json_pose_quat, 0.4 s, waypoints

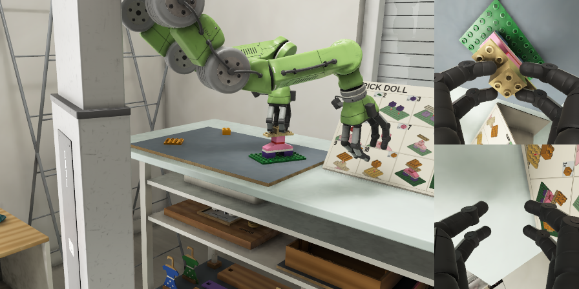R 523 -277 123, 40 -7 -92, 92 -4 40, 44, tips 18 -30 147, 18 30 146, -18 30 146, -18 -30 146. L 499 69 100, 1 -1 -100, 76 65 1, 24, tips 18 21 130, 18 -19 130, -18 -18 131, -18 19 131. Base. Camera -381 -1041 416, 49 83 -25, 86 -50 2
{"right": {"position": [0.523, -0.277, 0.123], "rotation": [0.164, 0.711, 0.672, 0.123], "gripper": 0.044, "thumb": [0.018, -0.030, 0.147], "index": [0.018, 0.030, 0.146], "middle": [-0.018, 0.030, 0.146], "ring": [-0.018, -0.030, 0.146]}, "left": {"position": [0.499, 0.069, 0.100], "rotation": [0.007, 0.418, 0.908, 0.000], "gripper": 0.024, "thumb": [0.018, 0.021, 0.130], "index": [0.018, -0.019, 0.130], "middle": [-0.018, -0.018, 0.131], "ring": [-0.018, 0.019, 0.131]}, "base": [0.000, 0.000, 0.000]}

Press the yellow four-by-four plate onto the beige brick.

{"right": {"position": [0.523, -0.277, 0.122], "rotation": [0.164, 0.711, 0.672, 0.122]}, "left": {"position": [0.500, 0.069, 0.130], "rotation": [0.010, 0.418, 0.908, 0.001], "gripper": 0.060, "thumb": [0.018, 0.038, 0.139], "index": [0.018, -0.038, 0.139], "middle": [-0.018, -0.039, 0.140], "ring": [-0.018, 0.038, 0.140]}}
